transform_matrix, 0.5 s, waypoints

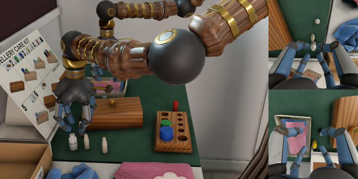R 674 -254 133, 3 0 -100, 67 74 2, 89, tips 0 -60 179, 50 0 179, 0 49 179, -48 0 179. L 736 108 105, 8 0 -100, -71 71 -6, 41, tips 0 30 179, 31 0 179, 0 -30 179, -31 0 179. Base. Camera 491 952 652, 5 -90 -44, -100 -5 -1
right matrix: -0.739 0.673 0.030 0.674 0.674 0.739 0.004 -0.254 -0.020 0.024 -1.000 0.133; gripper: 0.089; thumb: 0.000 -0.060 0.179; index: 0.050 0.000 0.179; middle: 0.000 0.049 0.179; ring: -0.048 0.000 0.179
left matrix: -0.705 -0.705 0.077 0.736 -0.708 0.707 -0.005 0.108 -0.051 -0.057 -0.997 0.105; gripper: 0.041; thumb: 0.000 0.030 0.179; index: 0.031 0.000 0.179; middle: 0.000 -0.030 0.179; ring: -0.031 0.000 0.179
base: 0.000 0.000 0.000

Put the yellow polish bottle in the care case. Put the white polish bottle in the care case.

right matrix: -0.732 0.680 0.048 0.689 0.680 0.733 0.001 -0.251 -0.034 0.033 -0.999 0.128; gripper: 0.045; thumb: 0.000 -0.035 0.179; index: 0.026 0.000 0.179; middle: 0.000 0.026 0.179; ring: -0.026 0.000 0.179
left matrix: -0.705 -0.706 0.064 0.739 -0.707 0.707 -0.001 0.108 -0.045 -0.046 -0.998 0.102
